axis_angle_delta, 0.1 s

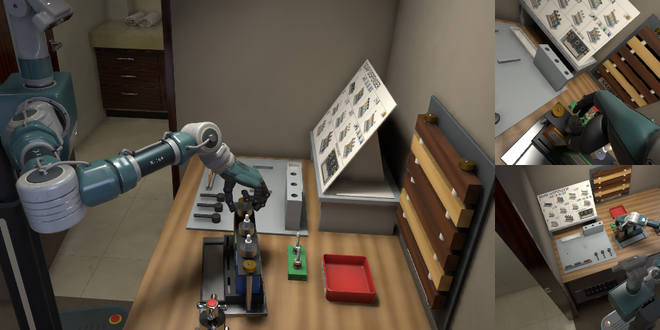R 539 -310 151, 1 -1 -100, 100 7 0, 43, tips 15 18 125, 24 76 126, 6 76 126, -10 40 66, -21 39 60. Base. Camera 357 -1204 750, 18 86 -47, 98 -19 2

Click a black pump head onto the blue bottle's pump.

position: 0.0 0.1 2.2; gripper: 3.3; thumb: 0.0 0.4 -0.1; index: 0.0 -0.2 -0.1; middle: 0.0 -0.2 -0.1; ring: 0.1 0.0 0.0; little: 0.0 0.0 -0.1
base: 0.0 0.0 0.0
